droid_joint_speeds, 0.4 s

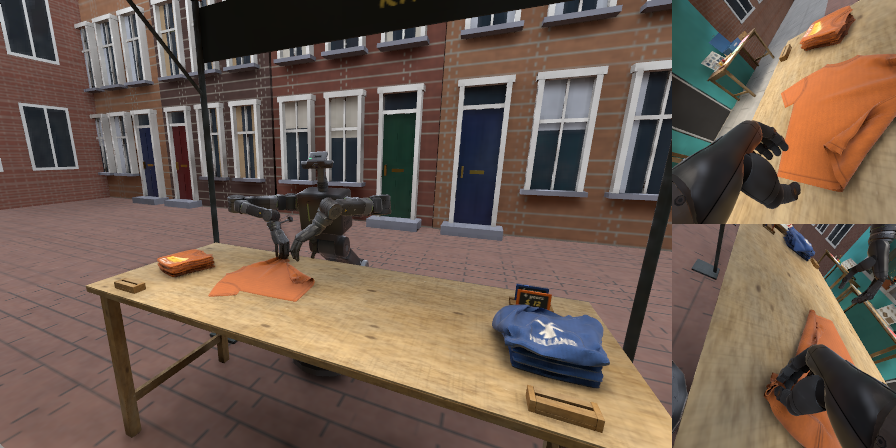R joints 103 44 -99 126 71 -49 29, 406 -44 33, 0 0 -100, 49 87 0, 0, tips 17 44 123, 21 59 126, 4 57 125, -12 52 121, -28 54 109. L joints 115 43 -101 70 117 -60 -27, 640 226 143, 0 0 -100, -65 76 0, 49, tips 15 -15 124, 21 -79 125, 4 -79 125, -12 -79 121, -27 -81 109. Torso joints 183. Base. Camera 1650 849 545, -88 -42 -22, -43 90 0

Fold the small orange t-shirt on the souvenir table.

[-0.01, -0.01, 0.00, 0.01, -0.04, 0.00, 0.02, 0.75, -0.007, -0.075, 0.014, 0.002, 0.050, 0.007, -0.001, 0.036, 0.004, 0.000, 0.035, 0.000, 0.000, 0.032, 0.000, 0.00, 0.00, 0.00, 0.00, 0.00, 0.00, 0.00, 0.50, 0.000, 0.000, 0.000, 0.000, 0.000, 0.000, 0.000, 0.000, 0.000, 0.000, 0.000, 0.000, 0.000, 0.000, 0.000, 0.000, 0.000, 0.000, 0.000]
